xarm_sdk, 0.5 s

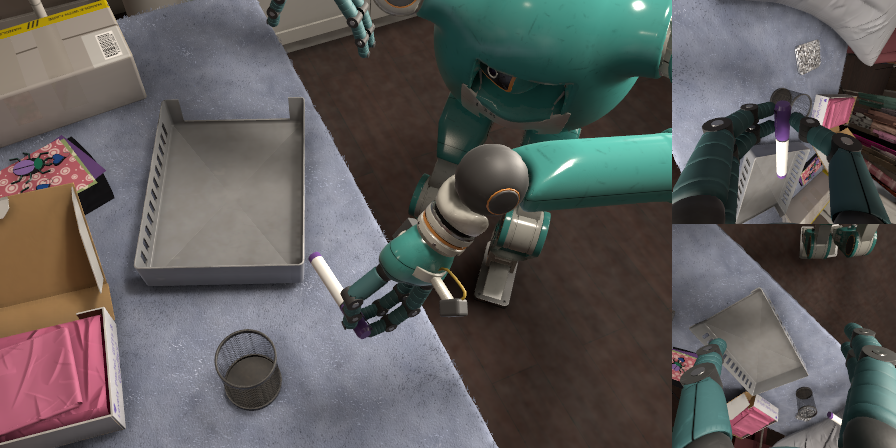R 329 -291 275, 0 0 -100, 0 100 0, 126, tips 0 -75 146, 12 74 147, -12 74 147. L 701 -78 203, 46 -39 -80, 54 -59 60, 13, tips 0 14 145, 12 -16 146, -12 -16 146. Camera 1015 22 910, -50 -21 -84, -38 92 0
right.set_servo_cartesian([329.3, -290.7, 274.5, 179.9, 0.1, -180.0])
right.set_gripper_position(850)
right.move_thumb(0.0, -74.9, 145.6)
right.move_index(11.5, 73.6, 146.7)
right.move_middle(-11.5, 73.6, 146.7)
left.set_servo_cartesian([701.2, -78.5, 202.8, 142.8, -3.4, 45.2])
left.set_gripper_position(86)
left.move_thumb(0.0, 13.8, 145.1)
left.move_index(11.5, -16.5, 146.1)
left.move_middle(-11.5, -15.6, 146.2)

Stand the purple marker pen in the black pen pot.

right.set_servo_cartesian([329.4, -290.7, 274.5, 179.9, 0.1, -180.0])
left.set_servo_cartesian([727.9, -126.1, 232.3, 136.3, -31.6, 17.7])
left.set_gripper_position(0)
left.move_thumb(0.0, 3.1, 140.8)
left.move_index(11.5, -9.7, 144.3)
left.move_middle(-11.5, -7.3, 143.4)
